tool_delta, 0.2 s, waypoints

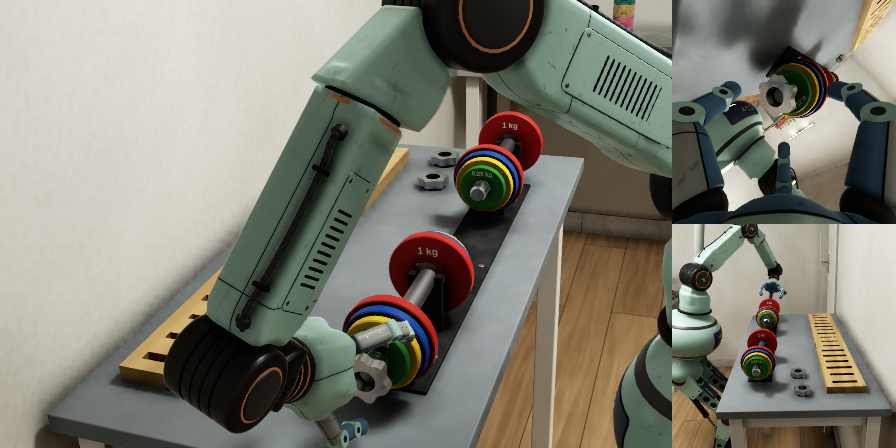R -10 530 788, 40 51 76, 3 -84 55, 105, tips 0 -61 147, 52 30 146, -52 30 146. Base. Camera 635, -3 42 91, 100 6 0

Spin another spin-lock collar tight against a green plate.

R498520490497500501499t500500500i500500500m500500500 B500500500
